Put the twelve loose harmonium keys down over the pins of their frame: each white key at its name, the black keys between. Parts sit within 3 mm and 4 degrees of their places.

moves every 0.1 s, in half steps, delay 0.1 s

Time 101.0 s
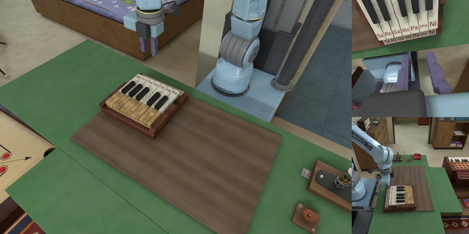C550 R486592391500600500415500552025e552512428

R507498504
hold
hold
hold
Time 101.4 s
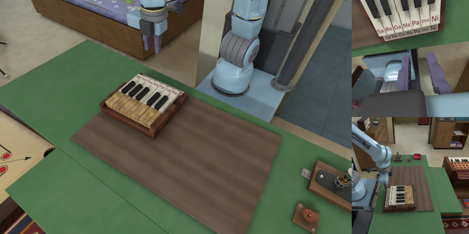C550 R487592392500600500415500552025e554512430

hold
hold
hold
hold
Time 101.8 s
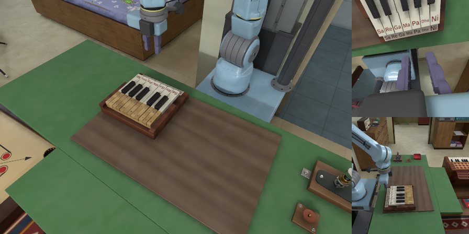C550 R487592392500600500415500552025e554512430

hold
hold
hold
hold
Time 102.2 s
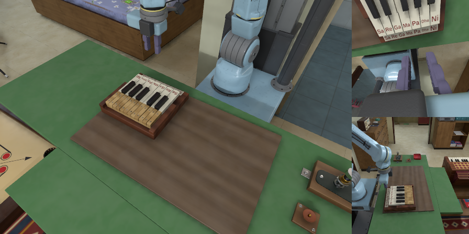C550 R487592392500600500415500552025e554512430

done
